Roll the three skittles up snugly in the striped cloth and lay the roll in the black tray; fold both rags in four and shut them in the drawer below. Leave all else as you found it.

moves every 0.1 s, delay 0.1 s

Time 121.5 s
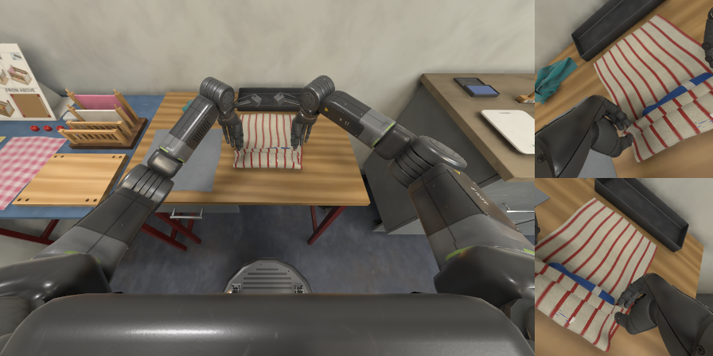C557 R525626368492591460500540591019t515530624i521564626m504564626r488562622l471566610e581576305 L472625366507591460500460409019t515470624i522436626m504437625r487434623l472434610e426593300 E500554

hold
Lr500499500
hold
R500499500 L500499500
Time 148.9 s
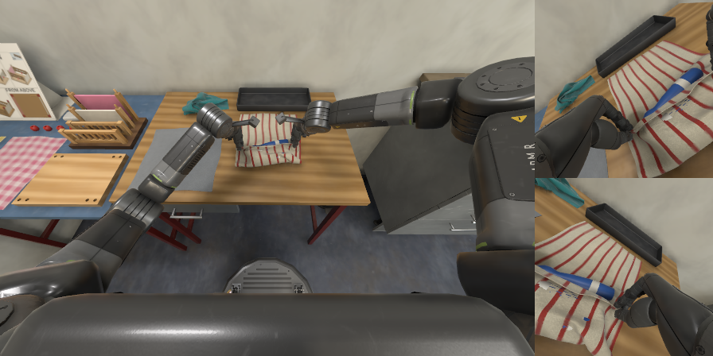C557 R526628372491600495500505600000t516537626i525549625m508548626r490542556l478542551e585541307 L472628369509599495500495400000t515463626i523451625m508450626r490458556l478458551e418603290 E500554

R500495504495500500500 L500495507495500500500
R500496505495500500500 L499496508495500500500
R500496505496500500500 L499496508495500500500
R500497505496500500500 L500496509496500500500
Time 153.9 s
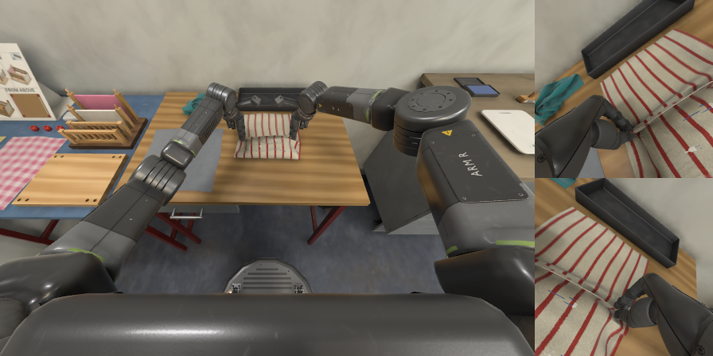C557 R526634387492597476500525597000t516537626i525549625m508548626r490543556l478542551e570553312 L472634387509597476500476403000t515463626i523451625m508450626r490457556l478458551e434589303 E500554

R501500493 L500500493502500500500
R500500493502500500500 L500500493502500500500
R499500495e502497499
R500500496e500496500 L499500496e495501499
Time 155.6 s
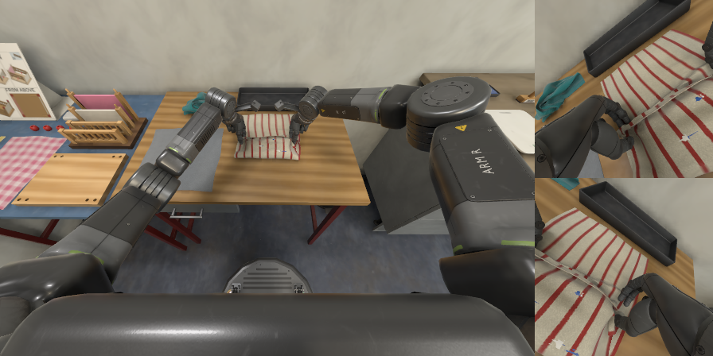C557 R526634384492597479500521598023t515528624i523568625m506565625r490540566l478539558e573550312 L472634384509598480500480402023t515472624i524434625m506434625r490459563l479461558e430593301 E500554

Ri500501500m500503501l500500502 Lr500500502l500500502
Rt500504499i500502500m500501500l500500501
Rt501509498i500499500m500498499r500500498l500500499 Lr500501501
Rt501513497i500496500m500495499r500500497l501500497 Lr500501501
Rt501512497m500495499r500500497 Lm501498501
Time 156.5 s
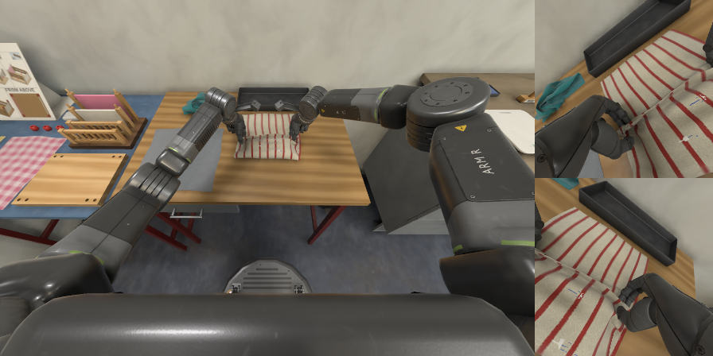C557 R526635384492597479500521598004t516543621i523564624m506559623r490540561l479540555e573550312 L472634384509598480500480402023t515472624i524435625m507434625r490460566l479461560e430593301 E500554

Rt499486503r500499503
hold
Rr500500502l500500502
R500498499m501503501 L500498499
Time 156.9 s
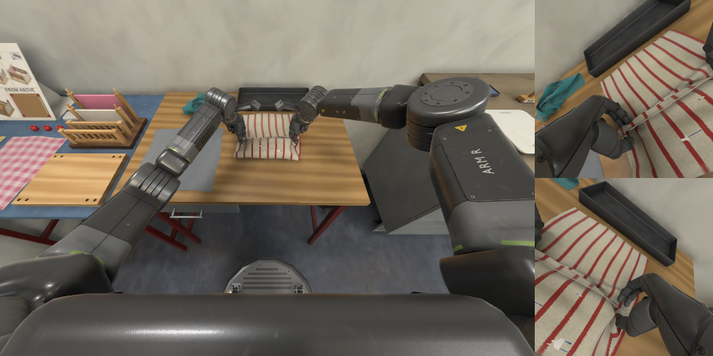C557 R526634384492597479500521598021t515529624i524565625m506564625r490539564l479539557e573550312 L472634384509598480500480402023t515472624i524435625m507434625r490460566l479461560e430593301 E500554

R501495500l500500502 L499496499
R502490500r500501501 L498491500m500499501
R504485501 L496486501
R505482501m500499500 L495482502m500501499
R506481502 L494481502
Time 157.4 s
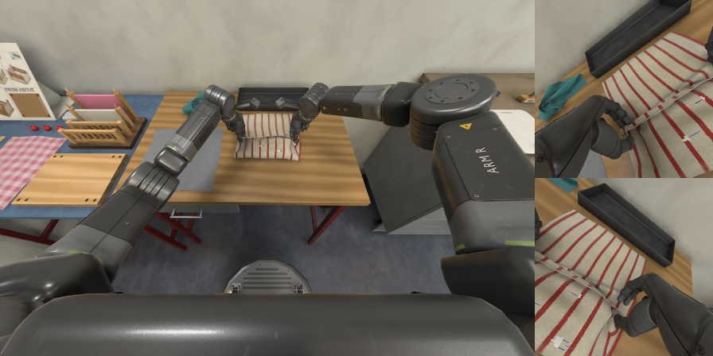C558 R527632384492597479500521598023t515528624i524565625m507567626r490540566l479539559e574548311 L471632384509598480500480402023t515472624i524435625m507433626r490460566l479461560e429592301 E500554

R506481502 L494481503
R507481503 L494482503
R509481504 L494482504
R510482504 L494481505
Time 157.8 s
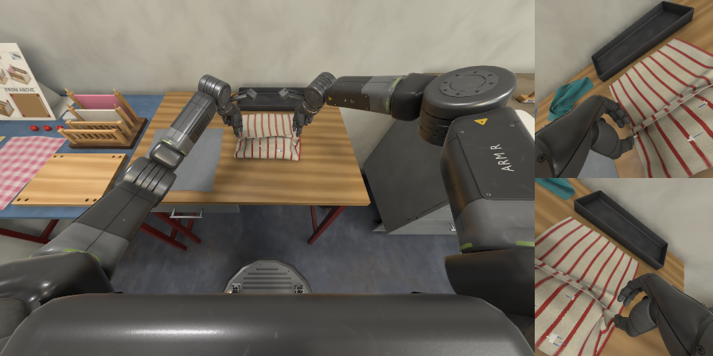C558 R529625386492597479500521598022t515528624i524565625m507565626r490540566l479539559e576545311 L469625385509598480500480402023t515472624i524435625m507435625r490460566l479461560e428589303 E500554

R509483504 L494483505
R508485503 L495485504
R507488503 L496488503
R505492502 L497491502
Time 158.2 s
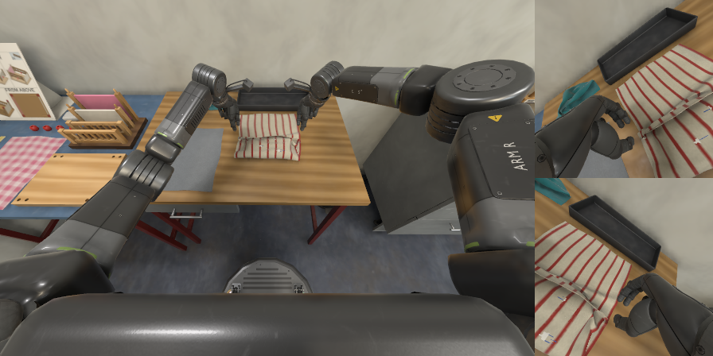C558 R533619387492597479500521598022t515528624i524565625m507565626r490540566l479539559e578543310 L467619388509598480500480402023t515472624i524435625m507435625r490460566l479461560e428585305 E500554

R503495501 L498494501
hold
hold
hold
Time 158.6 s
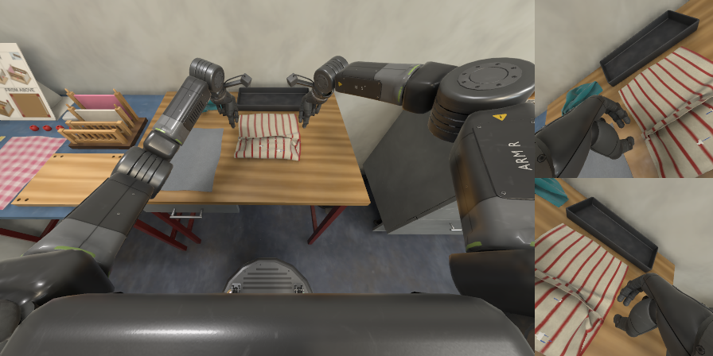C558 R534617388492597479500521598022t515528624i524565625m507565626r490540566l479539559e579542310 L466617389509598480500480402023t515472624i524435625m507435625r490460566l479461560e428583305 E500554

Lt500499500i500499500
Lt517492500i501485502m500493502r500500502
Lt541474491i503457496m500475505r499499521l501502506
Lt549456475i503441485m499443498r495469550l496490532
Lt532445460i501445475m498432484r493416542l486454543
Lt499447458i500465477m498443474r493400507l479422520
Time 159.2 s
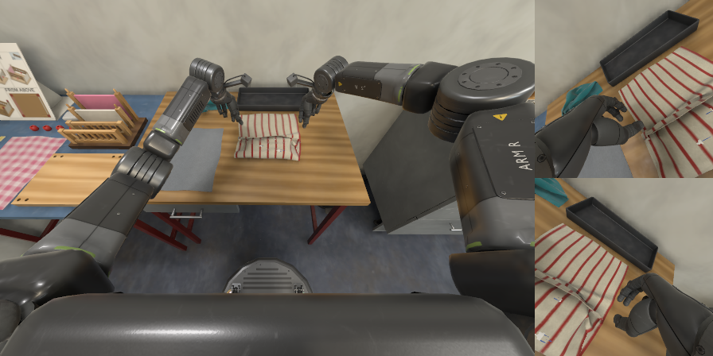C558 R534617388492597479500521598022t515528624i524565625m507565626r490540566l479539559e579542310 L466617389509598480500480402035t556449616i527394622m507406630r489457592l480462571e428584305 E500554

Lt493468472r497433485l485432496
Lt489484487i500492492m499487488
Lt495494495m500495495r500493493l500489491
R502499497501500501500 L501498498t495497499r500494495l500494495
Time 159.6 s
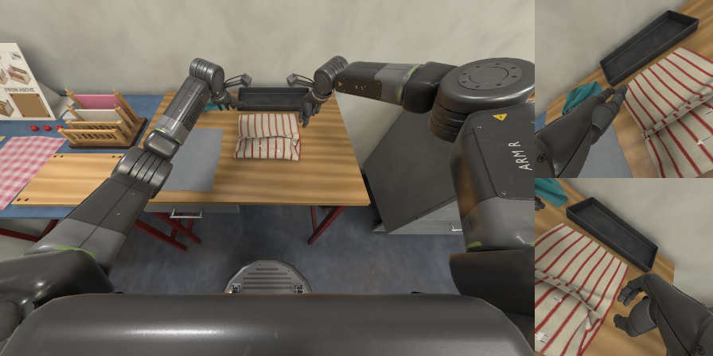C558 R534617388492597479500521598022t515528624i524565625m507565626r490540566l479539559e579542310 L466617389509598480500480402030t560399575i527359599m505349605r483361603l460384591e428584305 E500554

R508498493502499501500 L504496495503500501500m500499499l500496496
R517498488504499502500 L510494490506500501500t499500501r500498498l500497497
R527497480506498503500 L518492483511500502500r500499498
R536497473507498505500 L525491478514500502500r500499498
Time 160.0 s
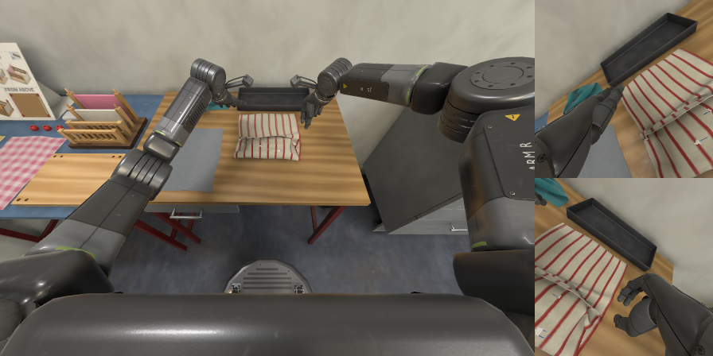C558 R537617386491598481499519598022t515528624i524565625m507565626r490540566l479539559e584541308 L467616387508598483500483401029t556396574i527356597m505347602r482355598l460378586e427585304 E500554

R543497468508497506500 L530492475517500503500t501500500r500500499
R545497467508497506500e555496461 L533494474518500503500
R541497469508497505500e547499462 L536498472519500503500t501500500r500500501
R534497474507497505500e539501464 L538501471519500502500t499500500
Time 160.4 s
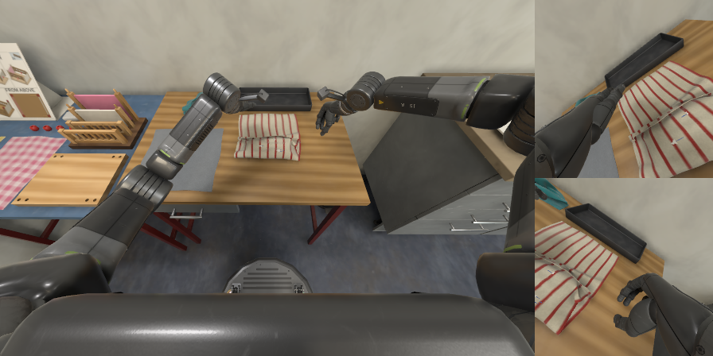C557 R552616376484598491495508600022t515528624i524565625m507565626r490540566l479539559e604539296 L478613380504600504500504400030t557397574i527356597m505347602r482355597l460377585e425594299 E500554

R524499481505498504500 L539505471518500502500
R516499488503498502500 L539509472518500502500t499500500r500500499
R507498494 L537512474517500501500r500499498e514519486
L532513477514500501500
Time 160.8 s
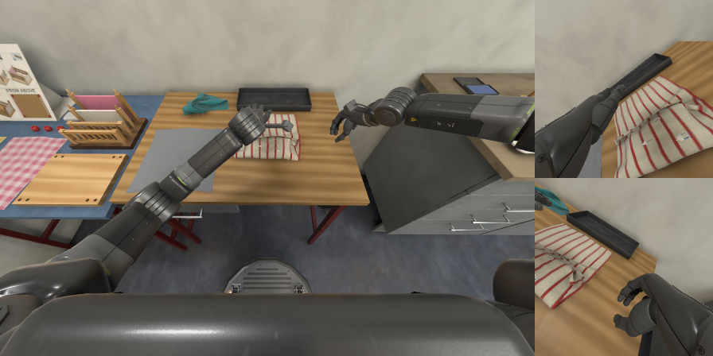C557 R562616369479598498492500600022t515528624i524565625m507565626r490540566l479539559e615540285 L492615370501596529500529404030t556396574i527356597m505347602r482355598l460377585e428603293 E500554

L522510484510500501500r500499498
L515507489507500501500
L507503494
hold
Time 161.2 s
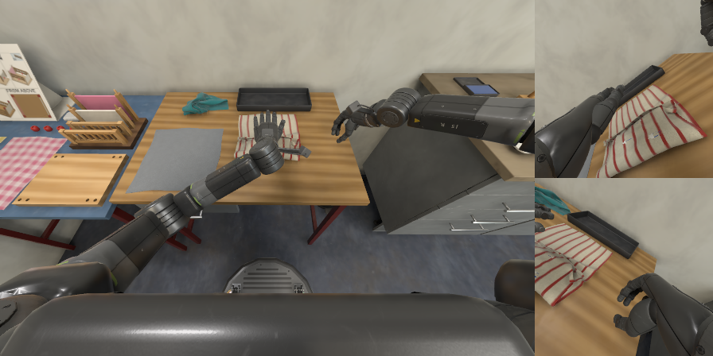C557 R563616369480598498491500600022t515528624i524565625m507565626r490540566l479539559e616540284 L502619364500590543500543410030t556396574i527356597m505347602r483357601l460377585e432608289 E500554

hold
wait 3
L498499500
hold
hold
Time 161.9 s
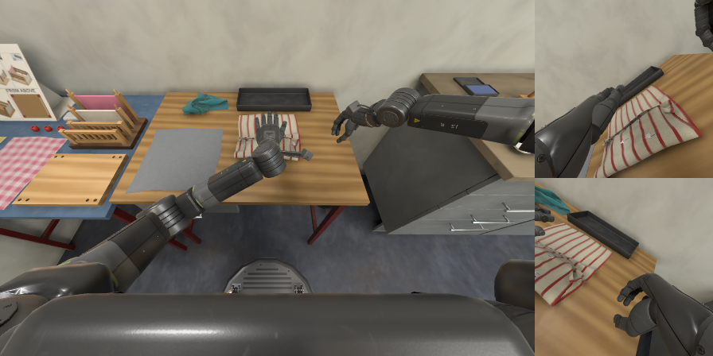C557 R563616369480598498491500600022t515528624i524565625m507565626r490540566l479539559e616540284 L503620364500590544500544410030t556396574i527356597m505347602r483358601l460377585e433609288 E500554

hold
Lt502501499m500501501
hold
Lt506502499
Lt515507499
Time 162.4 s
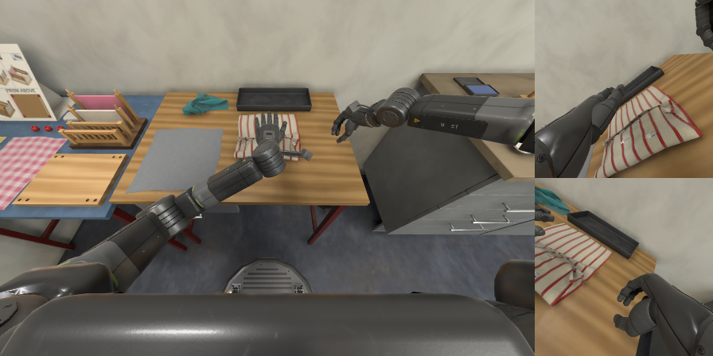C557 R563616369480598498491500600022t515528624i524565625m507565626r490540566l479539559e616540284 L503620364500590544500544410030t557397573i527356597m505348603r483358601l460377585e433609288 E500554

Lt515507499
Lt514507499
Lt513508498
Lt513508498
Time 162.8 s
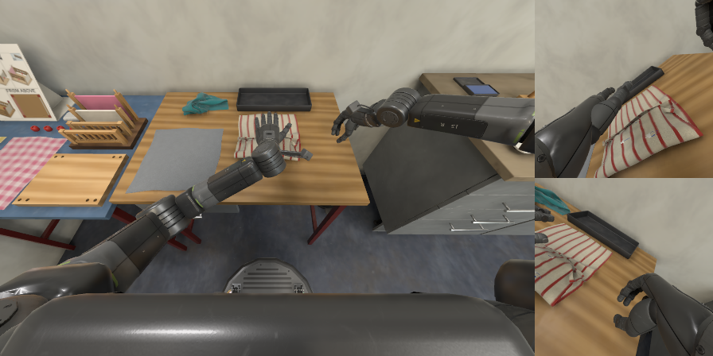C557 R563616369480598498491500600022t515528624i524565625m507565626r490540566l479539559e616540284 L503620364500590544500544410038t574405572i527356597m505348603r483358601l460377585e433609288 E500554

Lt512509498
Lt512510497
Lt511510497
Lt511510496
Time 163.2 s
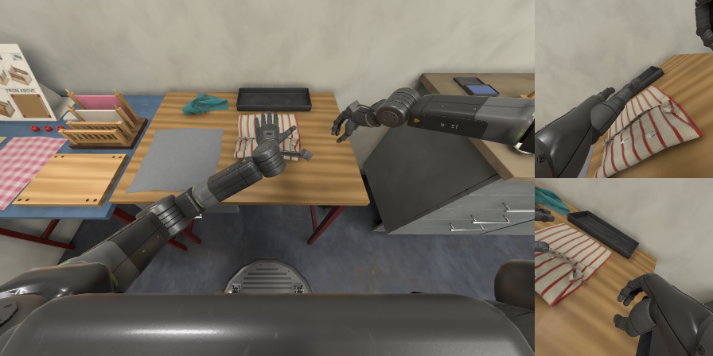C557 R563616369480598498491500600022t515528624i524565625m507565626r490540566l479539559e616540284 L503620364500590544500544410049t590416569i527356597m505348603r483358601l460377585e433609288 E500554

Lt511511496
L500501498t510511496
L501505497499500499500t509511496
L502512495498500499500t508512495
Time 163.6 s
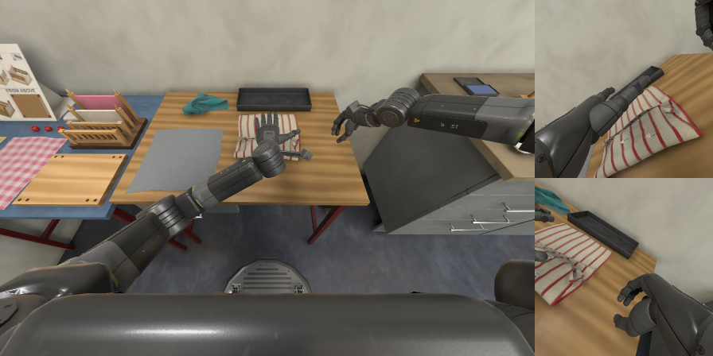C557 R563616369480598498491500600022t515528624i524565625m507565626r490540566l479539559e616540284 L503620363500590544500544410063t603429564i527356597m505348603r483358601l460377585e433609288 E500554

L503518494497500499500t508512495
L504523494496501498500t508513495
L504525494496501498500t507513494
L502527495495501498500t506513494e500505494
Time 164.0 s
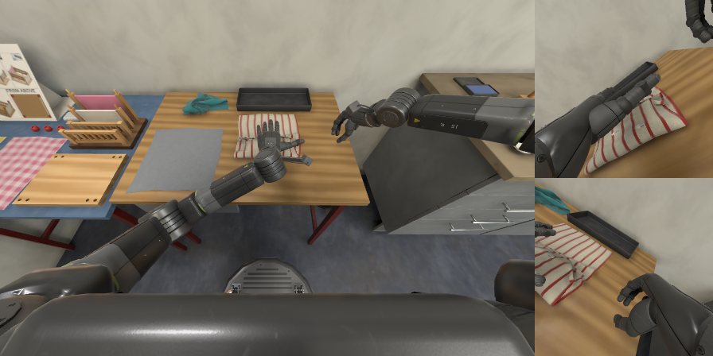C557 R563616369480598498491500600022t515528624i524565625m507565626r490540566l479539559e616540284 L505628362502592540500540408078t613444558i527356597m505348603r483358601l460377585e433611286 E500554

L501528496495501498500t505511495e500504495
L500527498496501498500t504510495e499504495
L500525498t504511495e501505494
L499519499t504513494
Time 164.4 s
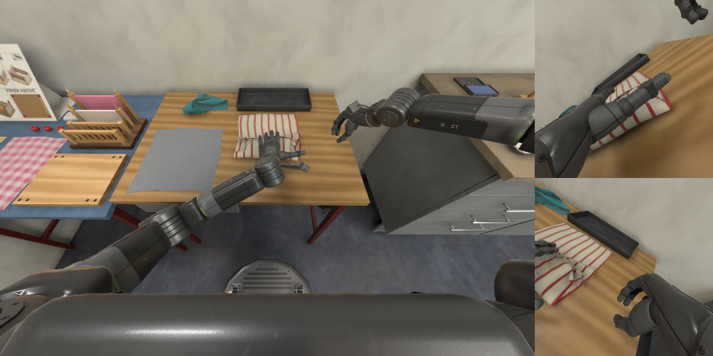C557 R563616369480598498491500600022t515528624i524565625m507565626r490540566l479539559e616540284 L506639360504594534500534406091t619458552i527356597m505348603r483358601l460377585e433613284 E500554

L499513499t503514494
L499507499t502514494
Lt502514493
Lt501515493
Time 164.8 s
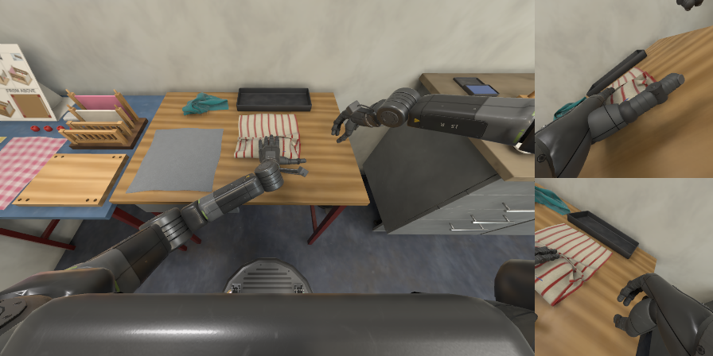C557 R563616369480598498491500600022t515528624i524565625m507565626r490540566l479539559e616540284 L505643360504594535500535406096t622475544i527356597m505348603r483356599l460377585e433614282 E500554

R499499499 Lt501514493
Lt500510494
hold
Lt500504498
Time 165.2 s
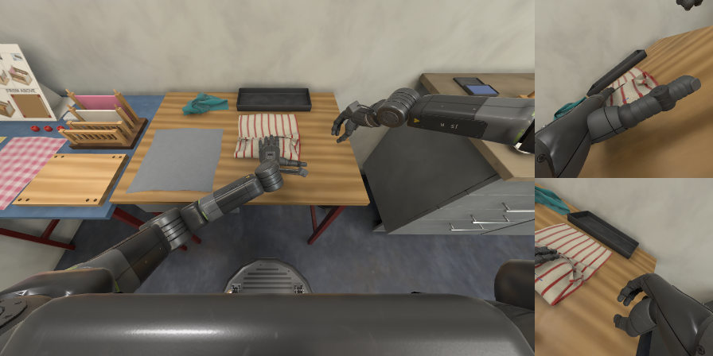C557 R563616369480598498491500600022t515528624i524565625m507565626r490540566l479539559e616540284 L505644360504594535500535406096t623490537i527356597m505348603r483356599l460377585e433615282 E500554

hold
L499501501
L499501503
L500502506
L500502508
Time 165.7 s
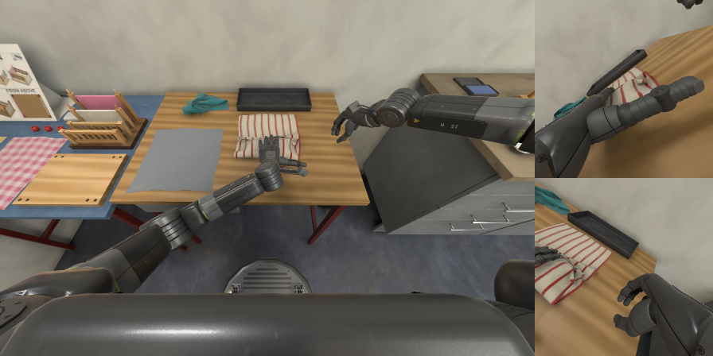C557 R563616369480598498491500600022t515528624i524565625m507565626r490540566l479539559e616540285 L505644361504594535500535406096t623491536i527356596m505348603r483356598l460377585e434614282 E500554

L499502510
L499502511
L499503511
L499503511
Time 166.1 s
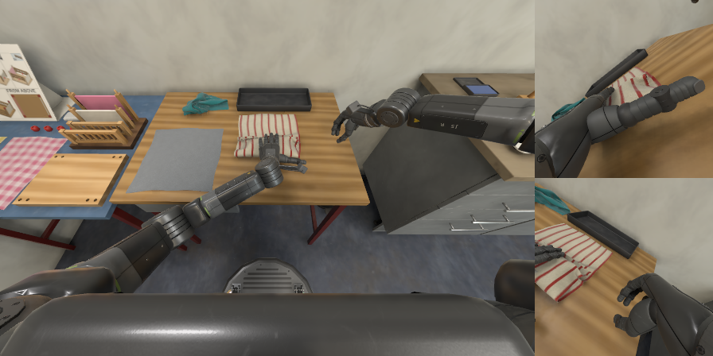C557 R563616369480598498491500600022t515528624i524565625m507565626r490540566l479539559e616540285 L506645365504594535500535406096t623492536i526356596m505348603r482355598l460377585e435614283 E500554

L499503511
L499503512
L500502512
L499502512
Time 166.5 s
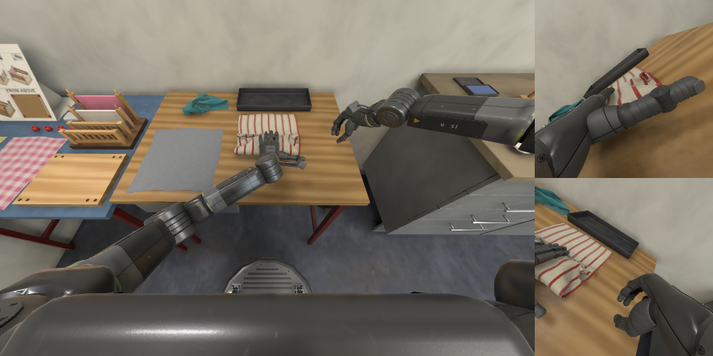C557 R563616369480598498491500600022t515528624i524565625m507565626r490540566l479539559e616540285 L505646370504594535500535406096t623492536i526356596m505348603r483355598l460377585e436612285 E500554

L499501512
L499501513
L500500513
L499500513e505492509
